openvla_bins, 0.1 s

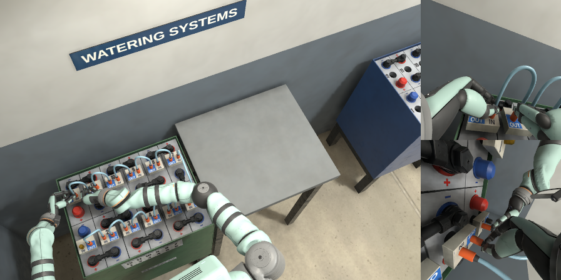R -457 183 1532, -40 -43 81, -88 41 -22, 0, tips 14 33 104, 14 49 107, 6 37 56. L -514 203 1523, 67 -31 68, 65 69 -33, 0, tips 10 -32 105, 13 -49 106, 6 -37 56. Base. Camera 2394, 2 -44 -90

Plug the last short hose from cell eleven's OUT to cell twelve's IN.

131 127 118 128 128 128 18 128 127 128 129 129 128 128 128 130 125 128 118 128 128 128 20 129 128 127 129 128 127 128 128 129 128 128 128
